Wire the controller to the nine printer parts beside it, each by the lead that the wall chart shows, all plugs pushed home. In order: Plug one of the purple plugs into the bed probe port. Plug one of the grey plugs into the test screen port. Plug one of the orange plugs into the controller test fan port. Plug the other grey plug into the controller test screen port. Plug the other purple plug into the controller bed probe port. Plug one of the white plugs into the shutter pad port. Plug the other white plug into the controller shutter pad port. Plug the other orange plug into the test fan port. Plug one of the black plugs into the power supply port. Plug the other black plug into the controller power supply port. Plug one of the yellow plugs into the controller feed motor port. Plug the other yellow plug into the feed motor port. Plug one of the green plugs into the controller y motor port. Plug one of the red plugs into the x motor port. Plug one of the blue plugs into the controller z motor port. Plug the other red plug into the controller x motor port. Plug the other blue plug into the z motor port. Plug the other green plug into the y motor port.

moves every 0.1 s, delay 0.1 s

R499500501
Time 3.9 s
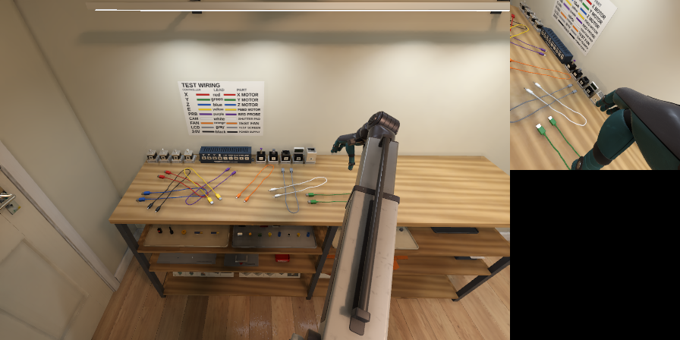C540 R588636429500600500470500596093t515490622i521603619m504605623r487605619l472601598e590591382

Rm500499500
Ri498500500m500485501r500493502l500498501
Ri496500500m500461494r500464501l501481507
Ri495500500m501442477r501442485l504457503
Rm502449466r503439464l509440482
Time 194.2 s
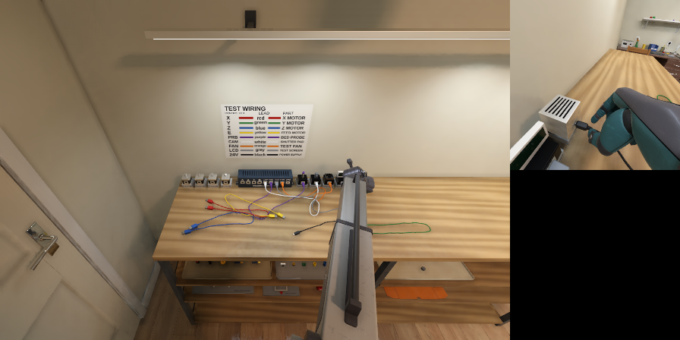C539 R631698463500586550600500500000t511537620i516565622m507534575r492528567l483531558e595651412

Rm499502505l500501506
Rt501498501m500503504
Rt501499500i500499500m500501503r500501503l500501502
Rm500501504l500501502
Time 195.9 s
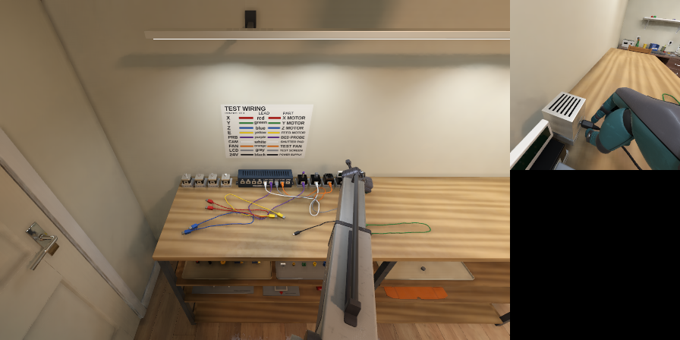C539 R632701466500586550600500500000t515536622i515564622m506536587r491531578l482532570e595654415

R499501503i499503501
R498501505t501510496i500498499m500500499r500500498
R498500505t503524490i503483495m500498496r500499496l501500497
R498500505t505533483i505471489l501499496
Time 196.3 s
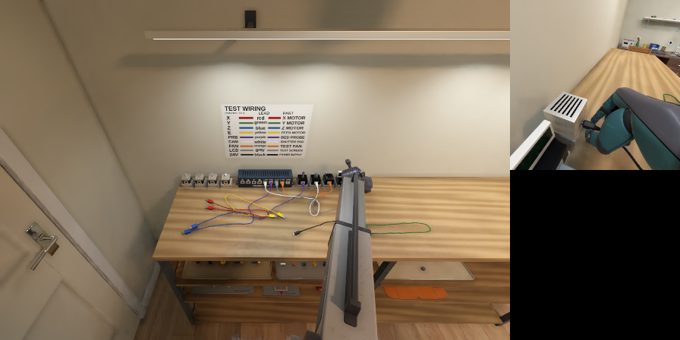C539 R631701467500586550600500500000t515537622i516564622m506536587r491531578l482532570e595654416

R498500506t505530484m500498496r500499496l502499496
R498500506t506528485i505471489m500498496r500499496l501499496
Rm500498496r500499496l501499496
Rm500498496r500499496l501499496
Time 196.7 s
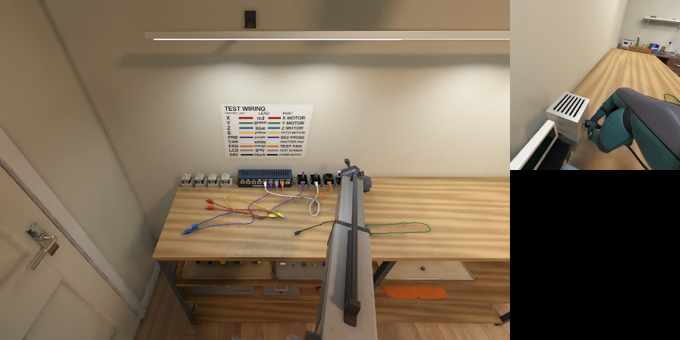C539 R631701469500587550600500500000t513541620i516562622m506536584r492530574l483531565e595654418

Rr500499496l501500496
Rm501498496r500499496
Rr500499496l500500498
Rm500498496r500499496l500500498
hold
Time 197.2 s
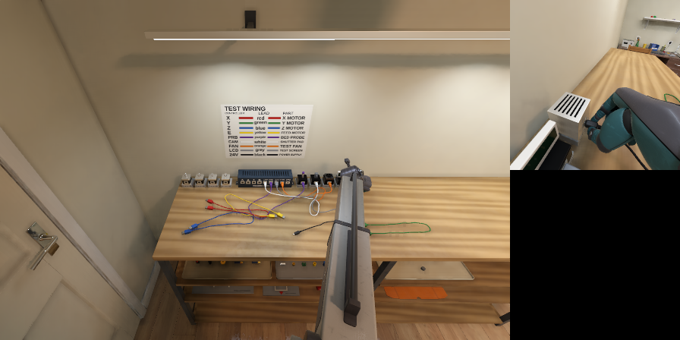C539 R631701469500587550600500500000t513541620i516563622m506535582r492528567l483530558e595654418

Rt507527485m500498496r500500496l500501499
Rt508529484i506469487m501499496l500501499
R498500505
R498500506t508530483m500499496r500501498
R498501507m500499496r500501498
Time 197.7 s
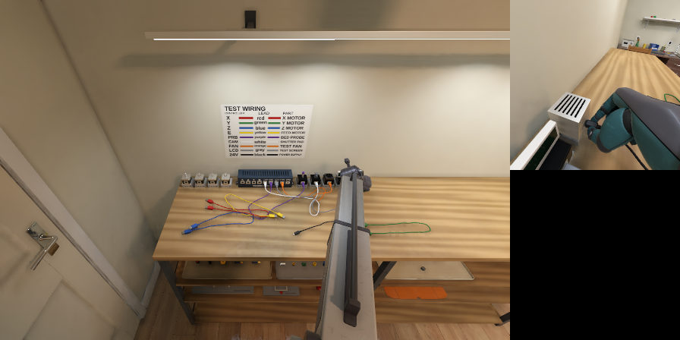C539 R631701469500587550600500500000t513541620i516562622m507535579r492528565l483531556e595654418

R498501507
R498501508m500499496
Rt509529483i506468486m500499496
hold
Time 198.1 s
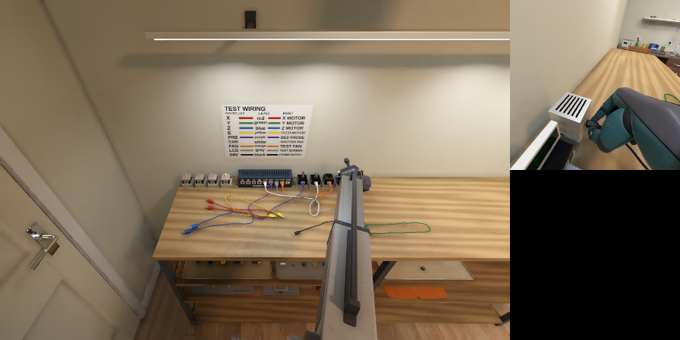C539 R631701470500587550600500499000t512542620i516563622m507534575r492529564l483531556e595654419

Rt508530483i506469487m500499496
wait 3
R499501505t507525487i505472490m500499499
R500501504t503511495i502488497m500500499
R501501503t500499500i500501500m500500501r500499500
R501500501m500500501r500500501
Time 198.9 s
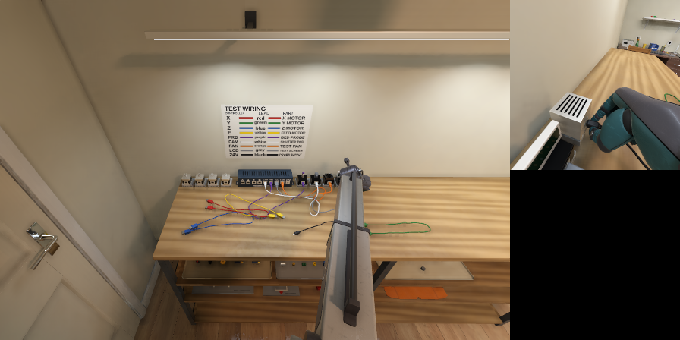C539 R631701470500587550600500500000t511542620i515564622m507533571r492529564l483531556e594654419

R501496494t501499500r500500499
R500492487i500501500r500500499
R500491486t500500499r500500499
R499493490
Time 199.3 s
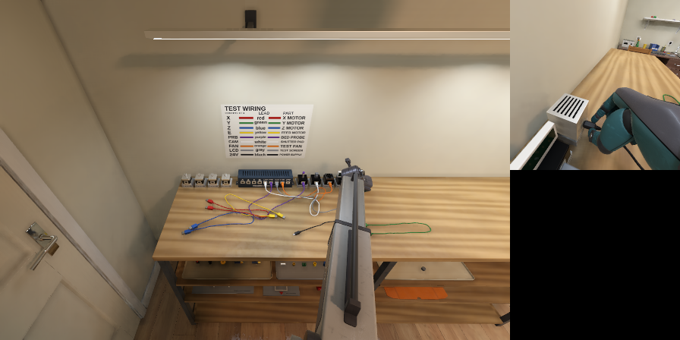C539 R631699466500586550600500500000t511539621i515565622m507533572r492529564l483531556e595652415

R499496494t501497500i500502500m500501503r500500503l500500502
R500498496t503492501r499501506l500499506
Rt503491502m500500508l500500506
Rm500501506l500501509
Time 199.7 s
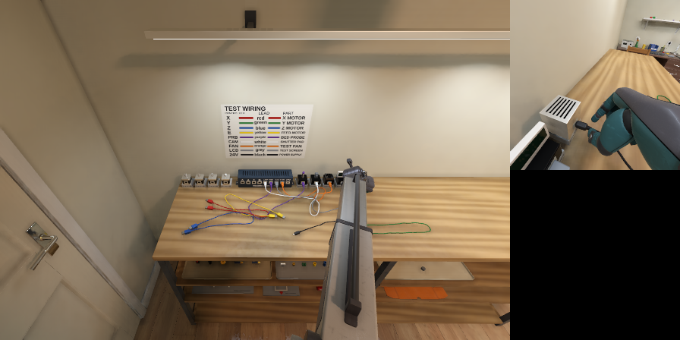C539 R631697463500586550600500500000t512537620i516567622m507534574r492529567l483531559e595651412

Rm500500508r500501503l500501505
Ri500499500m500501506r500501503l500500503
Rt501499500i500498500m499501505r500501503l500501502
Rr500501503l500501502
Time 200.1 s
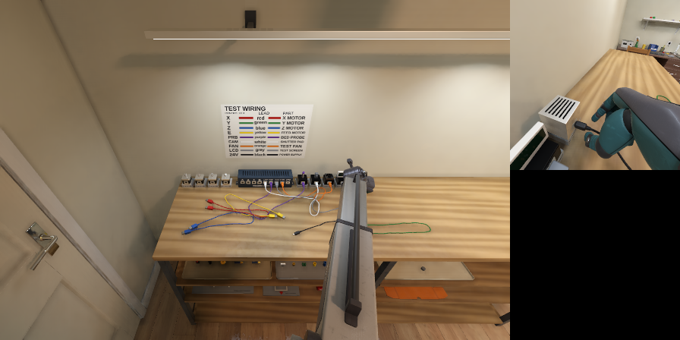C539 R631697463500586550600500500005t514530622i516567622m507534583r492531573l482531565e595651412

Rm500501502r500501503l500501502
Rm500502502l500501502
Rr499500502l500500504
Rm500501501l500500503
Rr500500501
hold
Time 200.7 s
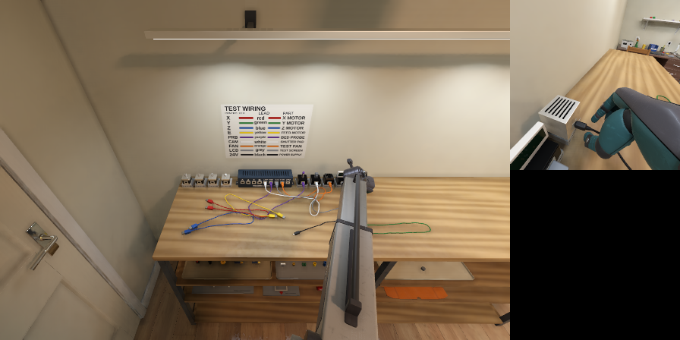C539 R631697463500586550600500500006t515530622i516566622m506536587r492532578l482532570e595651412

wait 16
R496488492499498500500
R492478483499495500500
R483477477500489500500
R474482476501481500500t500496500i499503500
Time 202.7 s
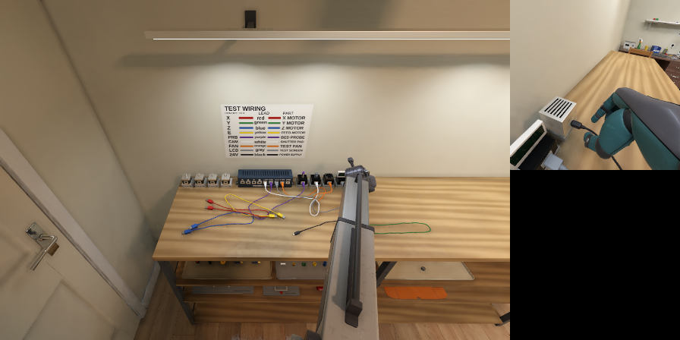C539 R629692458497587550600500506006t515530622i516566622m506536587r492532578l482532570e594646408

R466488474500475500500
R460492472500471500500
R458493472500469500500
R458494472500469500500
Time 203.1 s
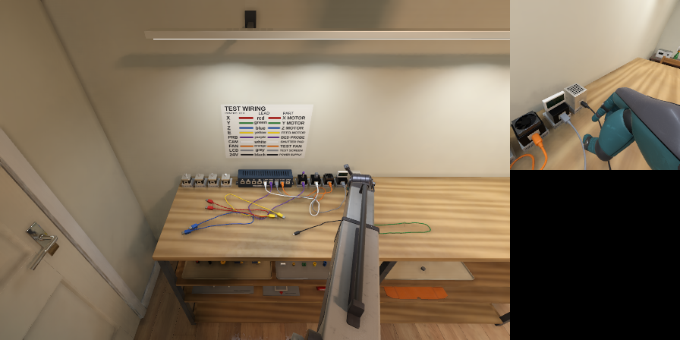C539 R613687446479587545591500542011t515526622i515568622m506536587r492532578l482532570e590641389

R458496473500469501500
R457498473500468501500
R458499474500469501500
R460501476500471501500
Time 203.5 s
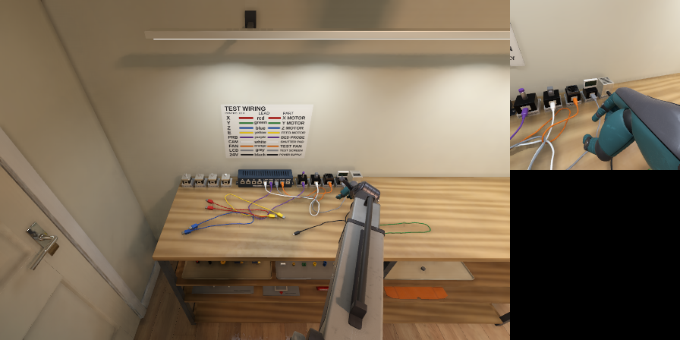C539 R594685434462587531563499578012t515526622i515569622m506537587r492532578l482532570e588639374

R460503476500471501500
R457505475499469501500
R456506474499468501500
R455507474500468501500
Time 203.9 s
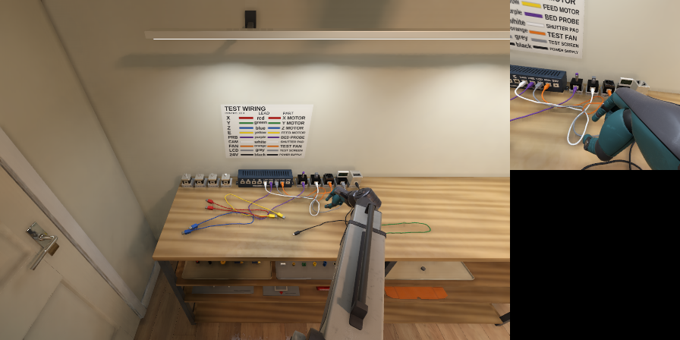C539 R576686422452587512524500597012t515526622i515569622m506537587r492532578l482532570e586639367

R455508474500468501500
R455510474499468501500
R459513476499471501500
R465514480499475501500
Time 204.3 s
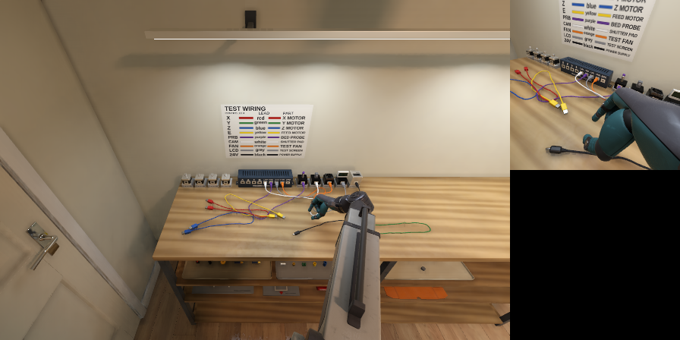C539 R556690408452587488474499597012t515526622i515569622m506537587r492532578l482532570e580643366

R476516487499483501500
R486518493499490501500
R494513497
R498507500499498500500
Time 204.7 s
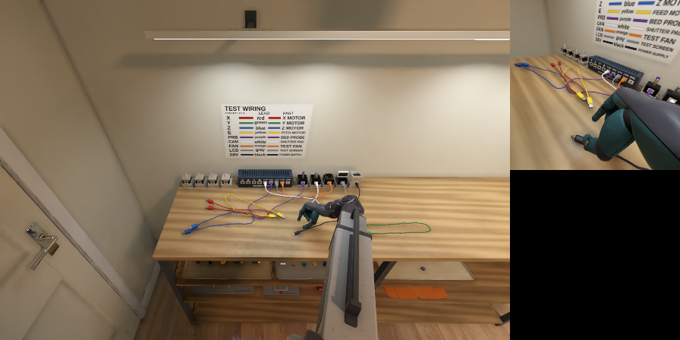C539 R549696403454587480459499591012t515526622i515569622m506537587r492532578l482532570e577648367

hold
R499501501
hold
hold
hold
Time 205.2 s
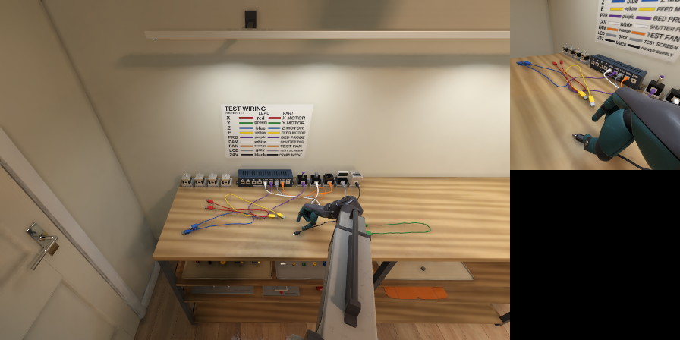C539 R549697403455587479458500591012t515526622i515569622m506537587r492532578l482532570e577649368

R505495501500501500500
R509492501
R510498500500502500500
R508506501
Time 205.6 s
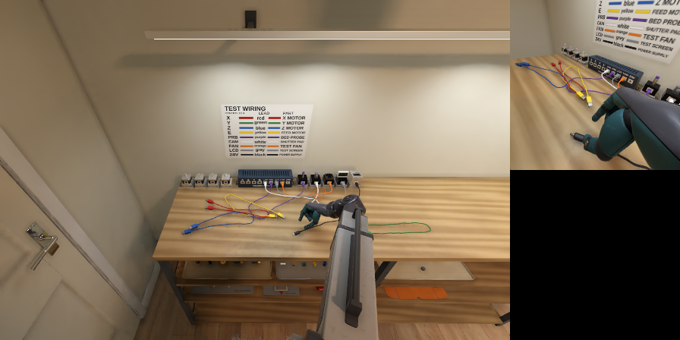C539 R551695403454587479459500591012t515526622i515569622m506537587r492532578l482532570e579648368

R505506501
R502503501
hold
R500501501
hold
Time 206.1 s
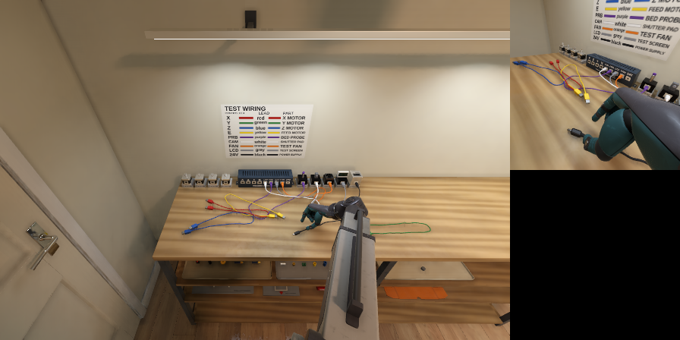C539 R553697403454587480460500592012t515526622i515569622m506537587r492532578l482532570e581649367

hold
hold
R494508498
R489516496
R487519496
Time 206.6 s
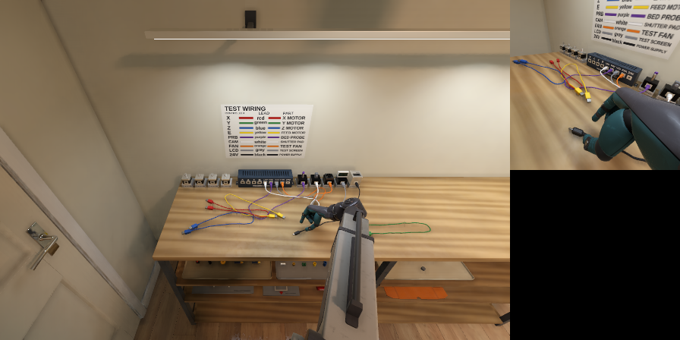C539 R552700402454587480460500592012t515526622i515569622m506537587r492532578l482532570e580650367

R489517497t500501500i500503500
R492514498t500504500i500499500
R495512499
R498508500t500504500i500499500
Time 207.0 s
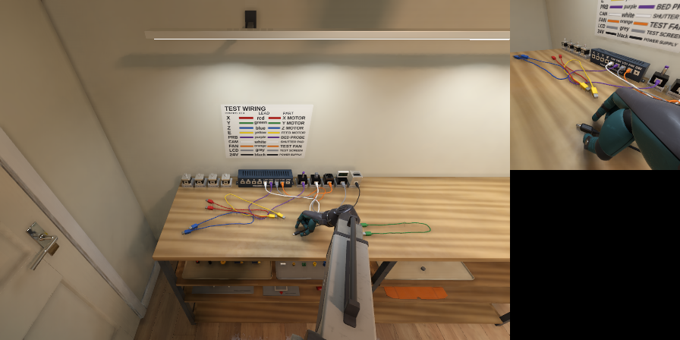C539 R548707401454587480460500591010t515528622i515569623m506536587r492532578l482532570e576656365

R499504500t500504500i500499500
hold
R499501501
Rt499503500i500499500
R500502501t499503500i500499500
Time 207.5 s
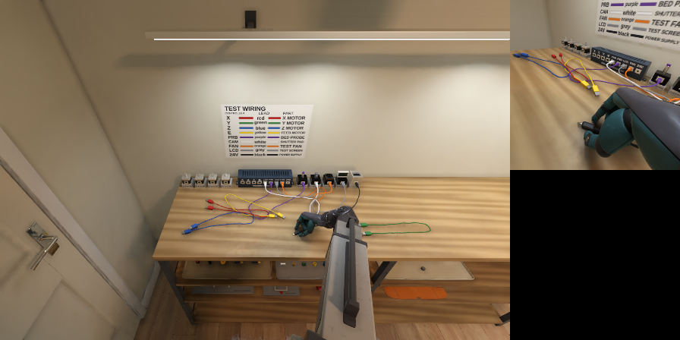C539 R547708401454587480460500592005t516532622i515568623m506536587r492532578l482532570e576658365

Rt499503500i500499500
R500501501t499504500i500499500
R499500501i500499500
R499499501t498504500i500499500
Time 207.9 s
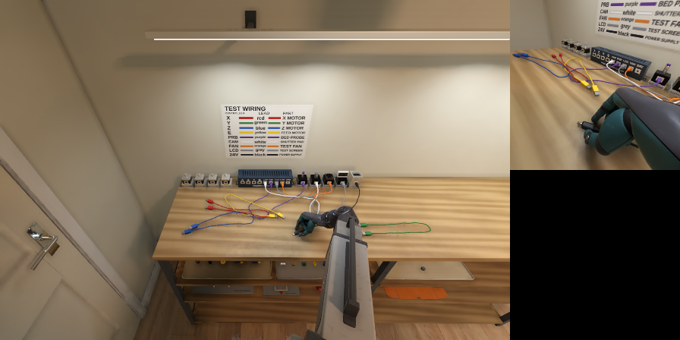C539 R547708401454587480460500592002t516534622i515566623m506536587r492532578l482532570e576658365

R500496501t499503500i500498500
R500493501t499503500
R500489501t500502500i500498500
R499486501i501496499
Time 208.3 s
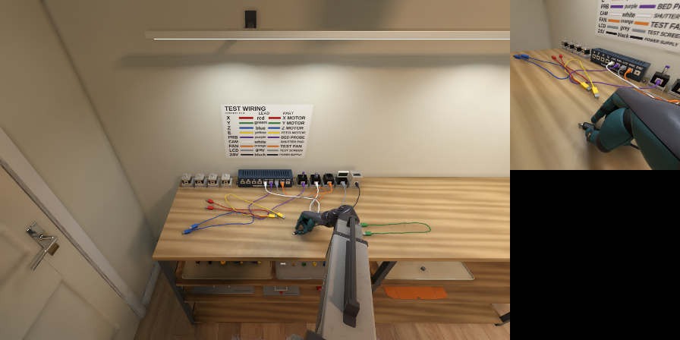C539 R547706401454587480460500591000t515538622i515565623m506536587r492532578l482532570e576656365

R499484501i501495499
R500484501i500498500
R500487500i499503501
R500491500i499503501
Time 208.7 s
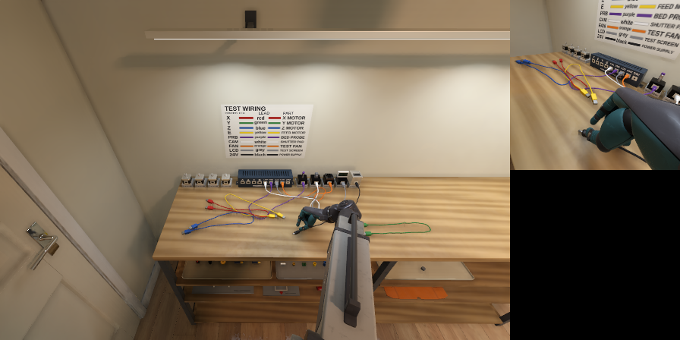C539 R547699401454587480460500592000t515538622i516561622m506537587r492532578l482532570e575651365

Ri500499500
Ri501496499
Ri501495499
hold
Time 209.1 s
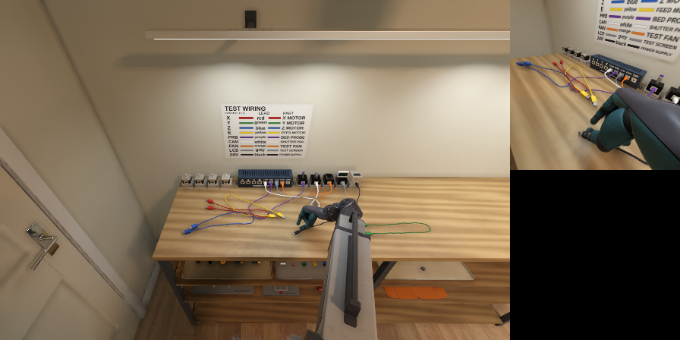C539 R547697401454587480460500592000t515538622i516559621m506537587r492532578l482532570e576649365

Ri499504501
hold
Ri499503501
Ri500497500
Ri501496499
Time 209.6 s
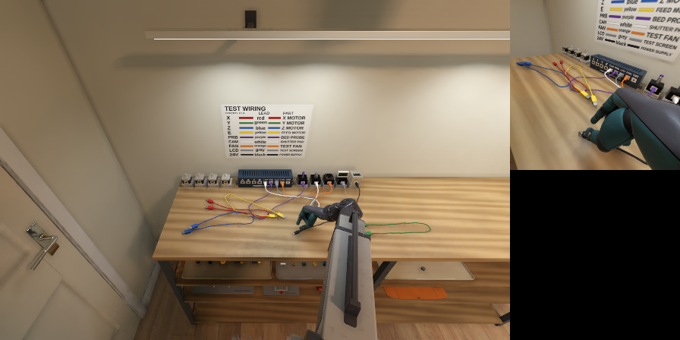C539 R547697401454587480460500592000t515538622i516563622m506537587r492532578l482532570e576649365

Ri501495499
R501499502t500501499i500501500
R511492506t500498500i499504501
R522487510t500492500i499508501
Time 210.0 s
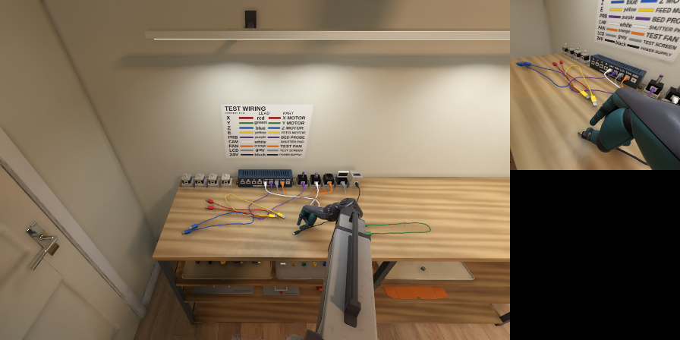C539 R548697401454587480460500591000t515538622i516559622m506537587r492532578l482532570e576649365

R525495512t500488500i499508501
R523506511i499506501
R515508507
R506504504
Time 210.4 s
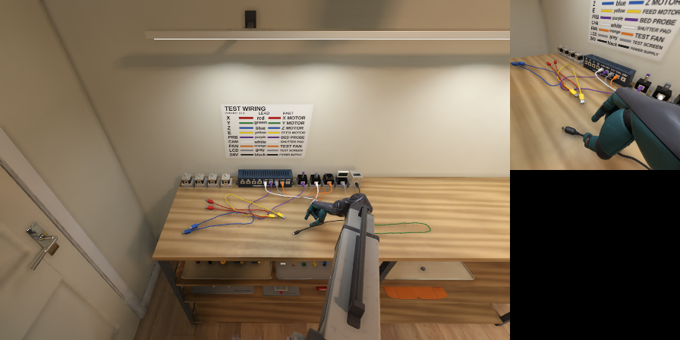C539 R558696405454586480460500592010t515527622i515568623m506536587r492532578l482532570e584648369

hold
hold
hold
R489506497
R478512494500499500500
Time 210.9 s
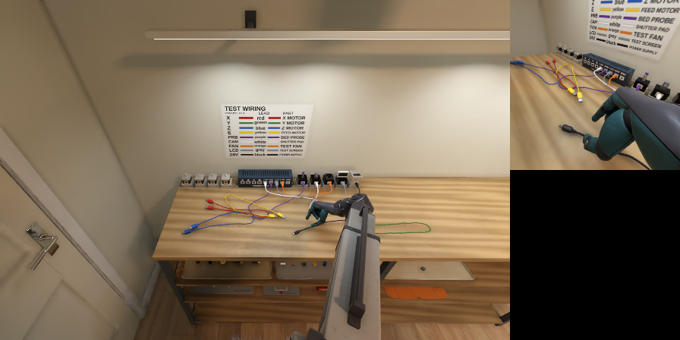C539 R559696406454587480460500592011t515526622i515569623m506536587r492532578l482532570e586648370

R477514493
R482515495
R487515496
R490515497t500501501i500497500
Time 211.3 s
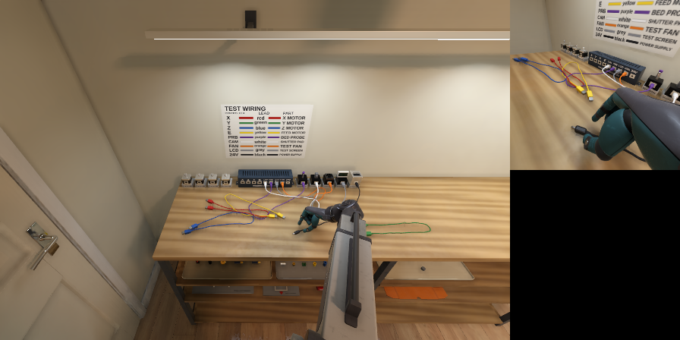C539 R550703403454587479459500591011t515526622i515569623m506536587r492532578l482532570e579653368

R494513499t500505500i501494499
R497510499t500505500i501494499
R499507500t500506500
R499504501t500504500i500501500
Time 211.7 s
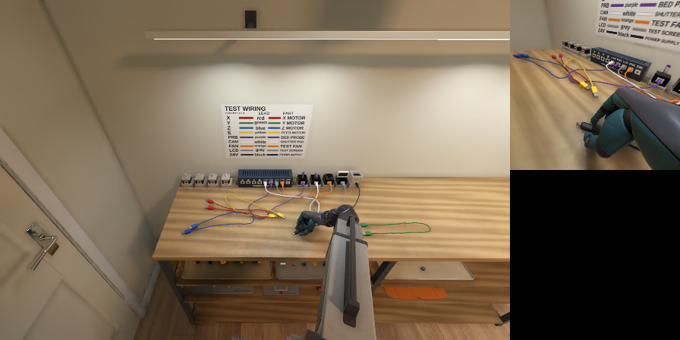C539 R548708402454586480459500591003t516531622i516562622m506536587r492532578l482532570e576658367

Rt499504500
R499502501t499505500i499503501
Rt499505500
Rt499505499i500501500
